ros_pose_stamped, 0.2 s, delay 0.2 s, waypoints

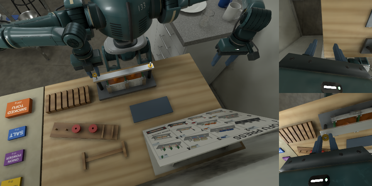R 293 -213 158, 1 -1 -100, 0 100 -1, 22. L 409 351 182, 1 1 -100, -26 -97 -1, 54. Base. Camera 692 -110 669, -44 12 -89, 28 96 -1
right_pose: {position: {x: 0.2932, y: -0.2126, z: 0.1580}, orientation: {x: 0.001, y: 1.000, z: -0.005, w: 0.005}}
right_gripper: {position: 0.0225}
left_pose: {position: {x: 0.4095, y: 0.3509, z: 0.1817}, orientation: {x: -0.991, y: 0.131, z: -0.002, w: 0.007}}
left_gripper: {position: 0.0536}
base: {forward: 0.0000, left: 0.0000, turn_left: 0.000}

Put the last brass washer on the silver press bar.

right_pose: {position: {x: 0.2949, y: -0.2133, z: 0.1564}, orientation: {x: 0.000, y: 1.000, z: -0.004, w: 0.008}}
right_gripper: {position: 0.0004}
left_pose: {position: {x: 0.4089, y: 0.3511, z: 0.1820}, orientation: {x: -0.991, y: 0.133, z: 0.000, w: 0.005}}
base: {forward: -0.0005, left: -0.0003, turn_left: 0.000}
